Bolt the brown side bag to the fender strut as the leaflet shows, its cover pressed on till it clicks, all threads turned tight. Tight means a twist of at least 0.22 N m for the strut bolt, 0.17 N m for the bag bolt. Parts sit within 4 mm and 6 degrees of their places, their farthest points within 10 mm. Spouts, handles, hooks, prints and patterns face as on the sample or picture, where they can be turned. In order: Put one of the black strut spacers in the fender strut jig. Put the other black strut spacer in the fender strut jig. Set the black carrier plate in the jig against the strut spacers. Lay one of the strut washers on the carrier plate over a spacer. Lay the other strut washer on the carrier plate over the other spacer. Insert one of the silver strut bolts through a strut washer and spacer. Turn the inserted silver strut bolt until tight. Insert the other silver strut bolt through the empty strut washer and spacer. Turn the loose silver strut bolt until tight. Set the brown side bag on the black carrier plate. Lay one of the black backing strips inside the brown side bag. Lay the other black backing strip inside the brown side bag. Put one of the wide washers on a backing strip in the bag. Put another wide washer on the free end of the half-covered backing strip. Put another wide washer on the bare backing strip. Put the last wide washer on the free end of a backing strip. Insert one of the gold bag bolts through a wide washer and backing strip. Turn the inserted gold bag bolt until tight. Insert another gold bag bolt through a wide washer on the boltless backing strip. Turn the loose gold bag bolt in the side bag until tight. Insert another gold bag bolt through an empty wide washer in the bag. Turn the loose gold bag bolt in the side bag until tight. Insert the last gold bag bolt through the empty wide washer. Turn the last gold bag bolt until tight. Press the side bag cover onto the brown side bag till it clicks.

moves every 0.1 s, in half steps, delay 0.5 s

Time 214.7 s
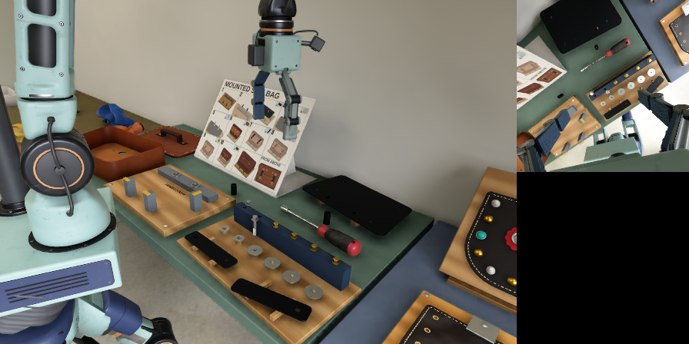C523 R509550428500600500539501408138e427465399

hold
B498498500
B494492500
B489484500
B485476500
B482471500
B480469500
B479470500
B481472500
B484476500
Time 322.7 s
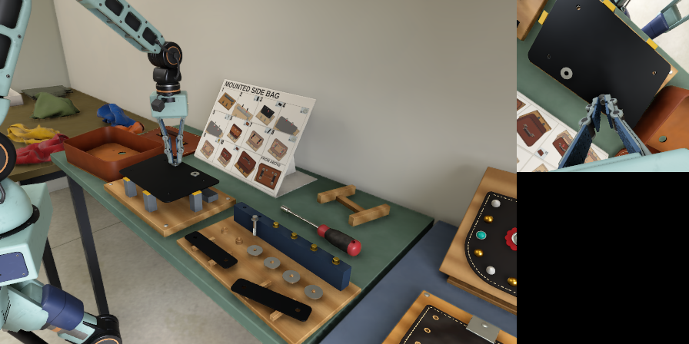C523 R441591490500600500401500486015e395473431

R500500500501436501500
R500500500500410500500
R500500500500398500500
R500500500500396500500
R500500500500398500500e521500487
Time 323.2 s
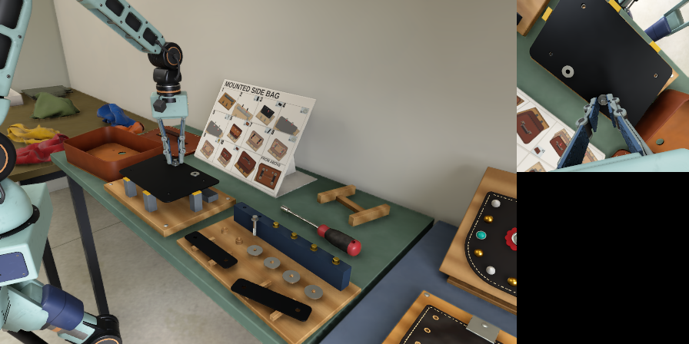C523 R441591489500600500403500477020e396473431

R500500500499396501500
R501500499499396501500
R500500500500396500500
R500500500500398500500
R500500500500396500500
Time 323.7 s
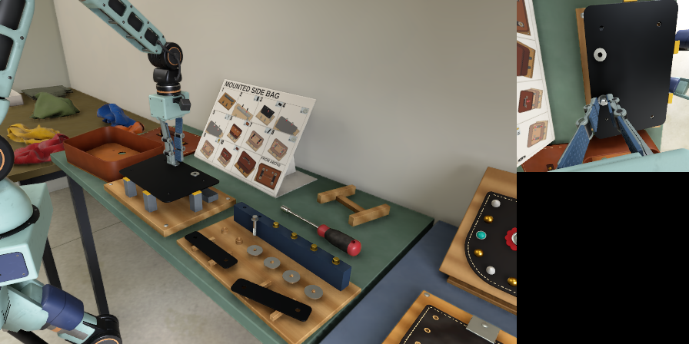C523 R441591489500600501454501411020e398473429

R500500500500398500500
R499500501500398500500
R500500500500396500500
R500500500500396500500
R500500500500396500500
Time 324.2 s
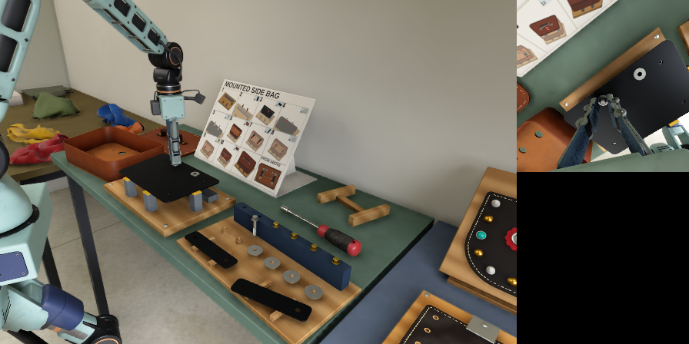C523 R441591489500600500549500413020e403474426

R500502500500398500500
R500502500500396500500
R500500500500396500500
R500498500500396500500
R500500500500396500500
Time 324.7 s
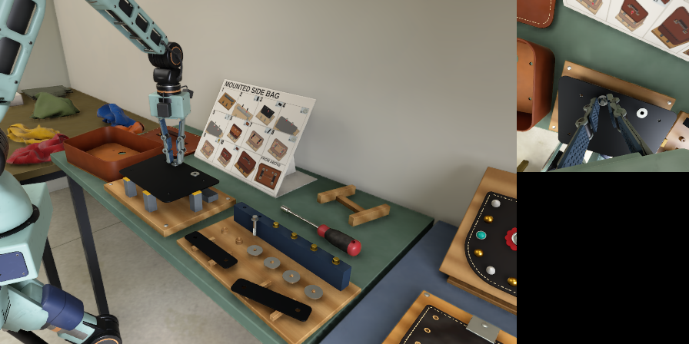C523 R441591489500600501600500491020e407474423

R500500500500398500500e528512483
R500500500500396500500
R501500499500396500500
R500500500500398500500
R500502500500396500500
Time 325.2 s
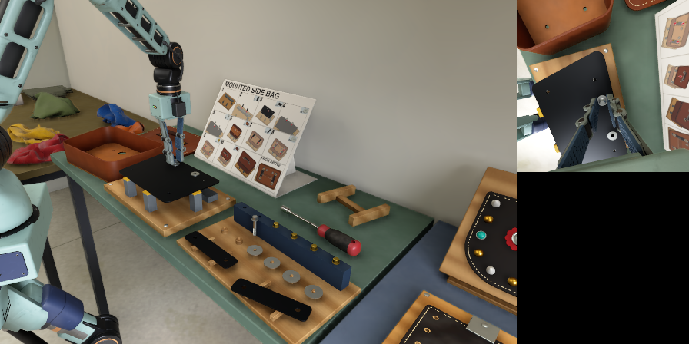C523 R441591489499600501563500578020e413476419

R500502500500402500500
R500500500500438500500
hold
hold
hold
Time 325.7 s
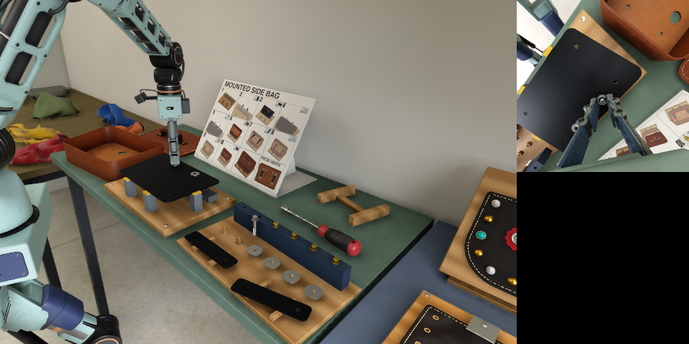C523 R441591489499600500470500596020e420479415

hold
hold
R500500500500500500488
hold
hold
hold
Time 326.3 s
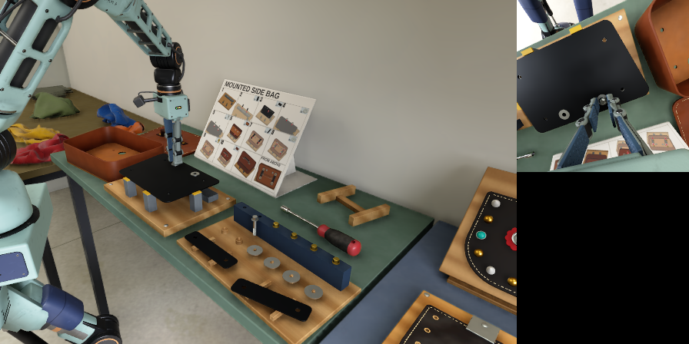C523 R441591489499600500438499578020e424481413

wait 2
R500502500500524500497
R500502500500566500500
R499502501500596500500
R499502501500606500500
R499502501500606500500
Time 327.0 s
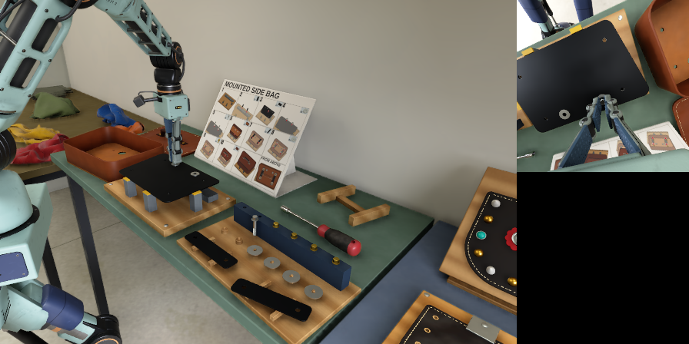C523 R441591489499600500438500578010e424481413

R499502501500606500500
R499502501500606500500
R499502501499606499500
R499502501499606499500
R500502503500606500500
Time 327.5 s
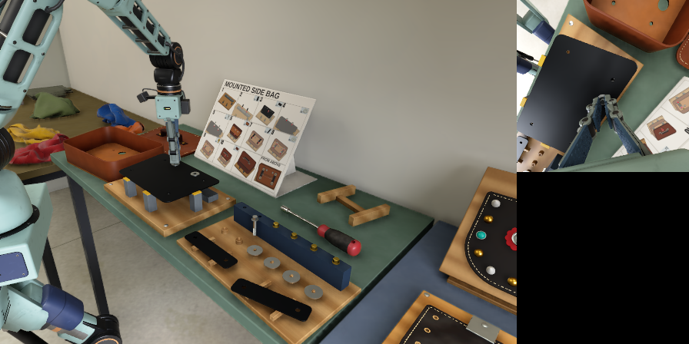C523 R441591489499600500506500600010e419478416

R500502503500608500500
R500502503500606500500
R500502503500606500500
R500502503500606500500
R500502503501608499500
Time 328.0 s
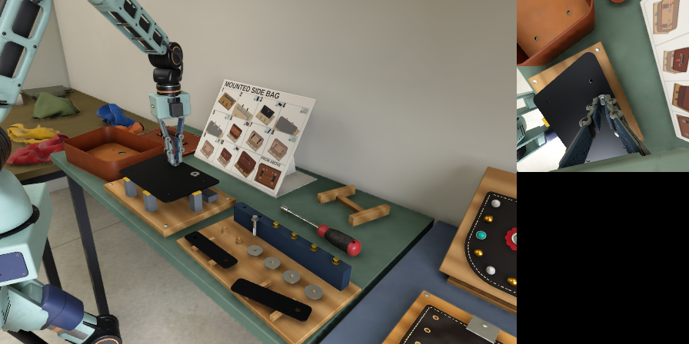C523 R441591489500600500587500548010e411476420

R500502503501606499500
R501500501500606500500
R503500503500606500500
R501500501500606500500
R501500501500608500500
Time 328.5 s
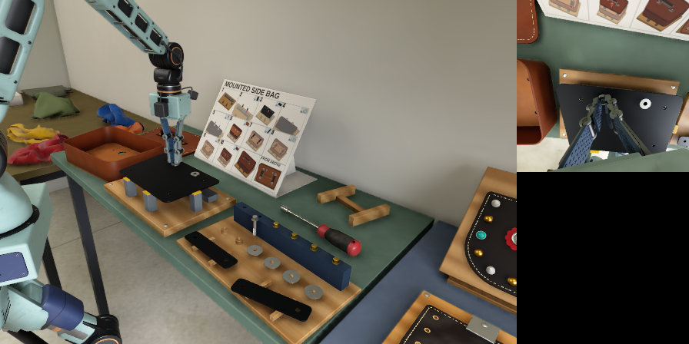C523 R441591489499600500587501452010e406474424

R501500501499608499500
R501500501499608499500
R503500500500608500500
R503500500501606499500
R503500500500608497500
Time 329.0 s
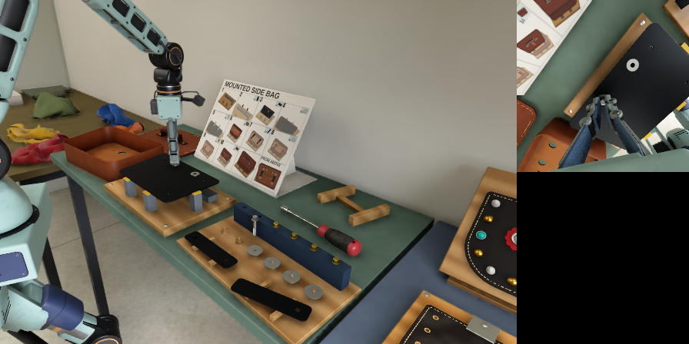C523 R441591489499600500507500400010e402474427

R503500500499608499500e492500506
R501500499500582500500
R501500499500538500500
hold
hold
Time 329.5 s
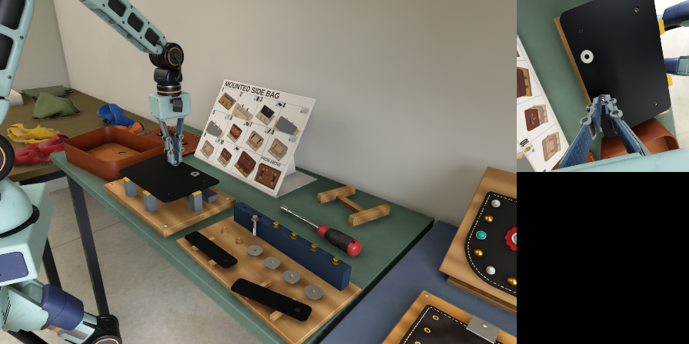C523 R441591490499600501419500442010e398473430

R501500499500500500510
hold
hold
hold
R499502501500492500500
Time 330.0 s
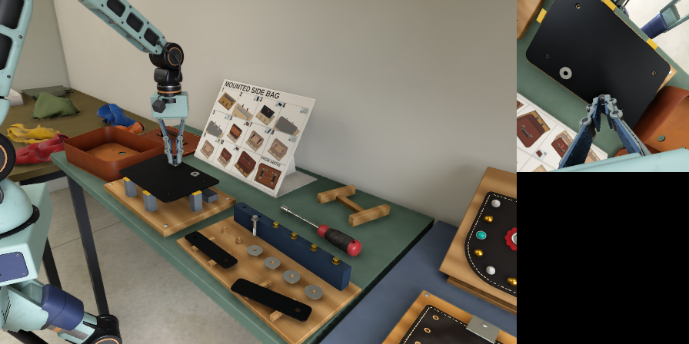C523 R441591490499600500401499485010e396474431

R499500501500454500500
R500500500500416500500
R501500499501396499500
R500500500501392499500
R500500500500394500500
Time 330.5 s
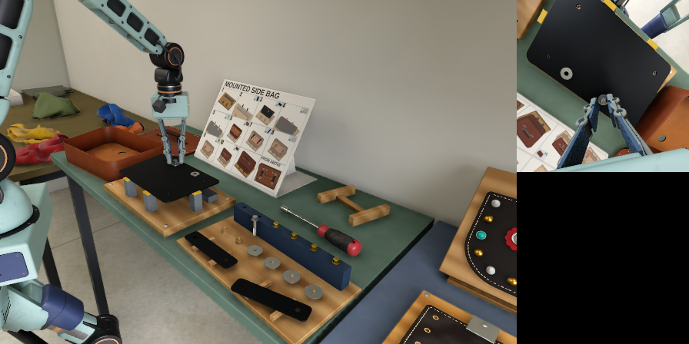C523 R441591489499600500401499485020e397474431

R499500501500394500500
R500500500500394500500
R499500499500394500500
R500500500500394500500
R500500500501394501500
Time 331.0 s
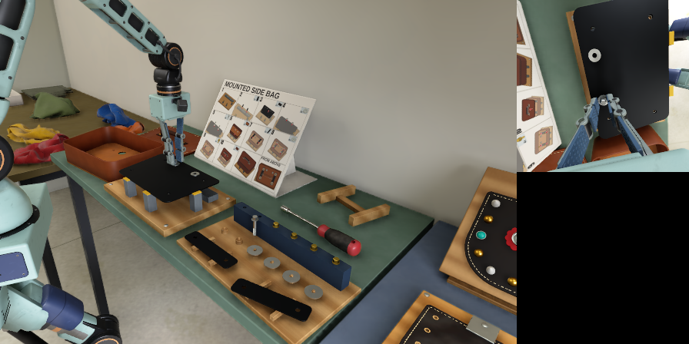C523 R441591489500600501436500423020e399473429

R500500500501394501500
R500500500500394500500
R500500500500396500500
R500500500500394500500
R500500500500392500500
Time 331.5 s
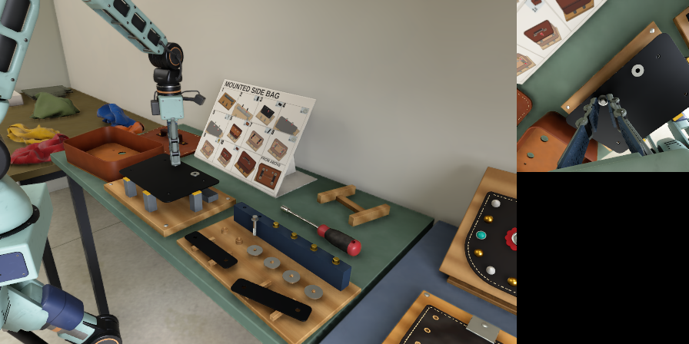C523 R441591490499600501540501408020e403474426

R499500501500392500500
R500500500500394500500
R501500499501394501500e527506481
R500500500501392501500
R500500500501394499500
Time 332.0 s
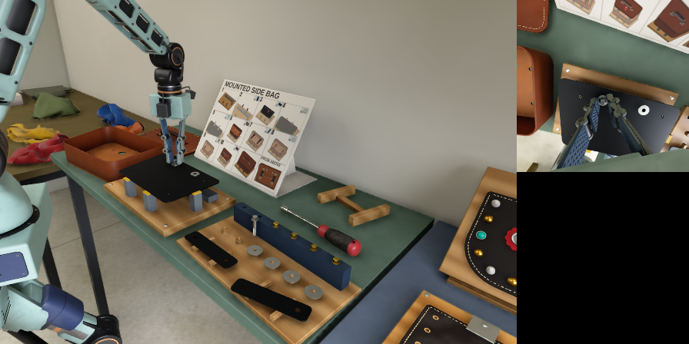C523 R441591489499600500599502485020e407475423

R499500501501394499500
R500500500500394500500
R503502500500392500500
R500500500501396501500
R499500499501394501500
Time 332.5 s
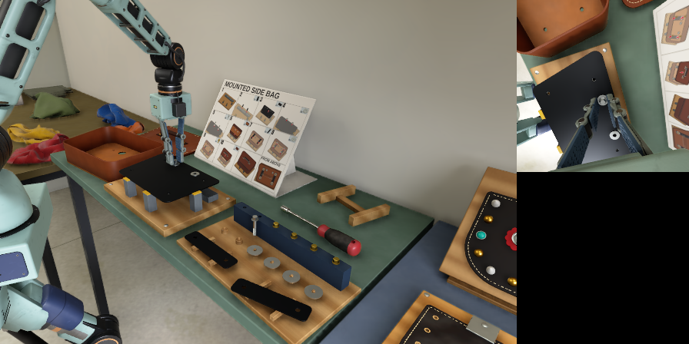C523 R441591489498600500565501576020e413476419

R500500500500400500500
R500502500500436500500
hold
hold
hold
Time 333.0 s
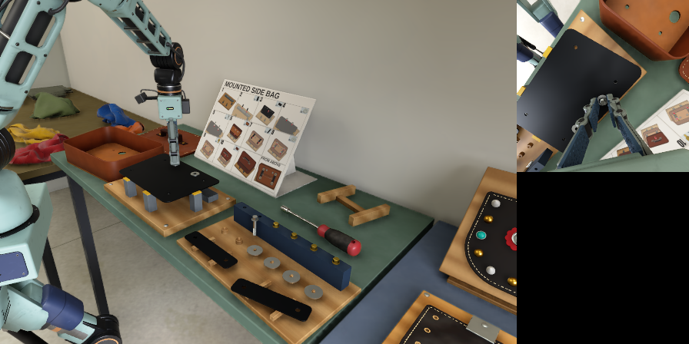C523 R441591489499600500481500598020e420479415

R500500500500500500488
hold
hold
hold
hold
hold
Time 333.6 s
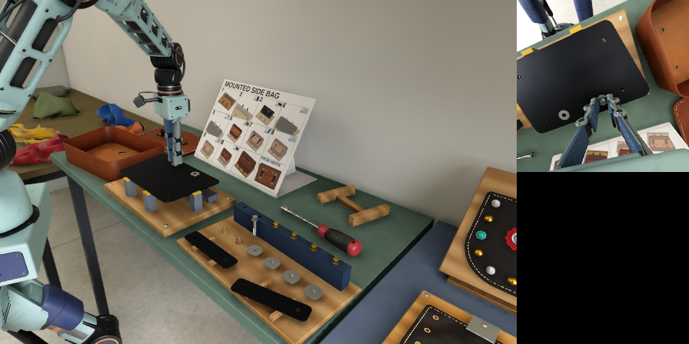C523 R441591489499600500438499578020e424481413

R500500500500524500500
R500500500500568500500
R499500501499596499500
R499500501499606499500
R499500501500606500500
R499500501500606500500
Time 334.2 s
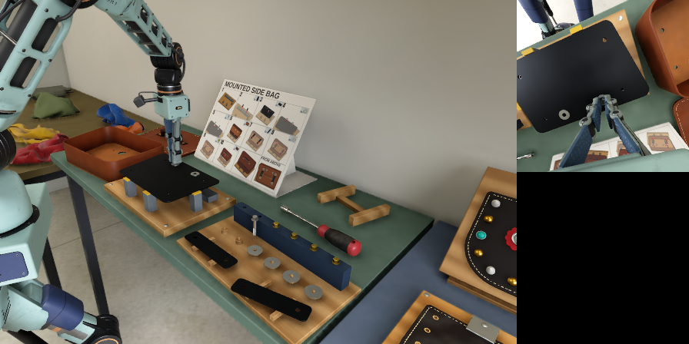C523 R441591489499600500438499578010e424481413

R499500501499606499500
R499500501499608499500
R499500501500608500500
R499500501500606500500
R499500501499606499500
